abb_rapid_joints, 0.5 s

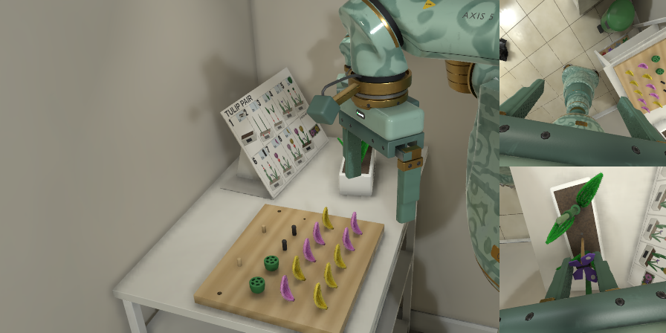R joints 79 132 -101 93 -106 82 -119, 35 -692 207, -2 0 -100, 82 -58 -2, 31. L joints 131 17 -107 83 162 -110 97, 445 64 471, 0 0 -100, 0 -100 0, 110. Torso joints 448. Base. Camera 756 550 817, -26 -85 -47, -94 34 -10
T_ROB_R: MoveAbsJ [79.3,131.9,-101.3,93.3,-105.7,81.8,-119.1], vmax, fine, tool0;
T_ROB_R: g_MoveTo 31.0;
T_ROB_L: MoveAbsJ [130.5,16.8,-106.9,83.3,161.7,-110.1,96.9], vmax, fine, tool0;
T_ROB_L: g_MoveTo 110.0;
Set_torso [448.4];
Set_base [0.0,0.0,0.0];

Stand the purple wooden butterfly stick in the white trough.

T_ROB_R: MoveAbsJ [79.6,131.6,-102.2,94.7,-106.2,80.8,-117.8], vmax, fine, tool0;
T_ROB_R: g_MoveTo 28.6;
Set_base [0.1,0.0,0.0];
